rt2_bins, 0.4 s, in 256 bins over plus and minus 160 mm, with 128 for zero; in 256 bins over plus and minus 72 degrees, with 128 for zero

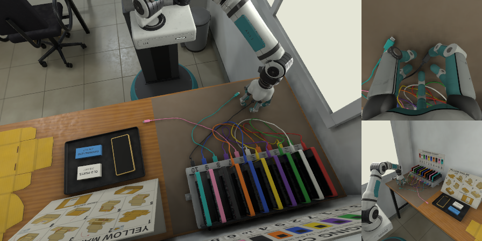R 579 391 838, 3 -4 -100, 95 30 2, 45, tips 0 -31 147, 36 -13 145, 17 24 147, -19 25 147, -30 -10 147. Base. Camera 921 6 1599, -39 5 -92, 18 98 -2

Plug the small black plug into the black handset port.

0 129 128 126 132 131 130 207 128 133 128 128 128 128 125 124 127 131 124 128 134 130 128 128 128 128
